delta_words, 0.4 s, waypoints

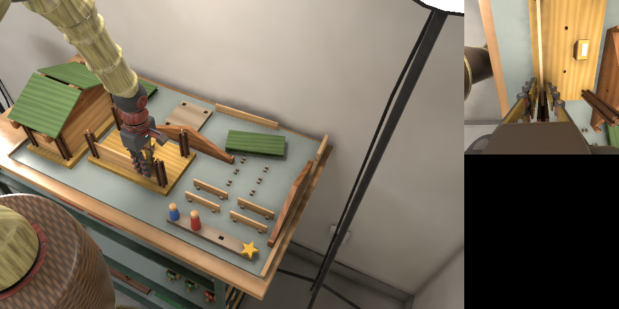R -248 931 719, -1 100 0, 45 1 89, 22. Base. Camera 1025, 0 77 63, 100 0 0

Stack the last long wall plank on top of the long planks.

R right 8 up 87 away 6 open 1
